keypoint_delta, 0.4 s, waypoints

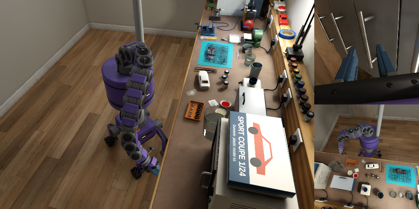R -11 1255 701, 65 72 -24, 70 -69 -17, 38. Base. Camera 1793, -2 69 72, 100 3 0

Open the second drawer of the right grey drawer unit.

R547554480499500498499500498 B500500500
